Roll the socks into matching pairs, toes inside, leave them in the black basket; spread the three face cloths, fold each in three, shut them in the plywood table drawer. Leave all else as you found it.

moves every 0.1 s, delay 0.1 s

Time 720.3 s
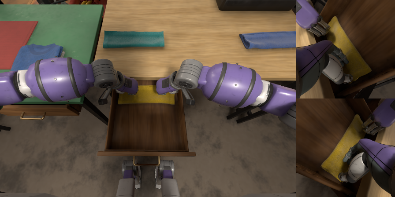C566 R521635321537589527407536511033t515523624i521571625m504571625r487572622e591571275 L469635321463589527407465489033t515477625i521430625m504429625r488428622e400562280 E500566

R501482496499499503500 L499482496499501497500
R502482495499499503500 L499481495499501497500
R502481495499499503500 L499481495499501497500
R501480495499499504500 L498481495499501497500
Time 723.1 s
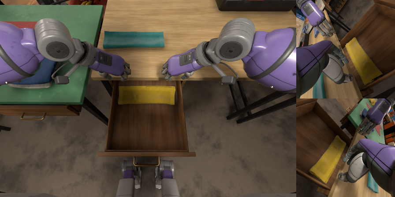C566 R523604320511596525401510502033t515523624i521571625m504571625r487572622e605556271 L466604320490596525400491497033t515477625i521430625m504429625r488428622e385545272 E500566

B530500500
B521500500
hold
L500498495500500500500
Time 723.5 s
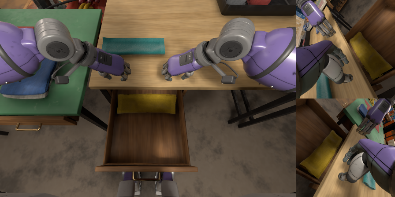C567 R524604319511597524401510502033t515523624i521571625m504571625r487572622e605556269 L466604319490597524400491497033t515477625i521430625m504429625r488428622e385545270 E500566

hold
hold
hold
hold
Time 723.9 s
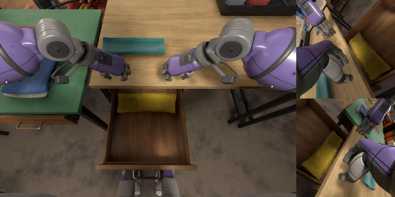C566 R523604319511596524401510502033t515523624i521571625m504571625r487572622e605556271 L466604319490597524400491497033t515477625i521430625m504429625r488428622e385545271 E500566

hold
hold
hold
R499500507500500501500t500497500i500503500m500503500r500503500 L497500507500500499500t500502500i500498500m500498500r500498500
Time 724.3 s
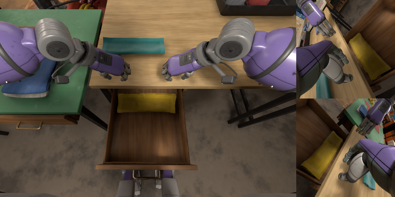C566 R524604320511596524401510502033t515523624i521571625m504571625r487572622e605556271 L466604320490596524400491497033t515477625i521430625m504429625r488428622e385545272 E500566

R497500514500499503500 L493500514500500497500t500503500i500496500m500496500r500497500
R496500520499499504500t500497500 L490500519500500496500m500497500
R496500523499499504500 L489501521499501496500
R496500525500498504500 L488501524499501496500
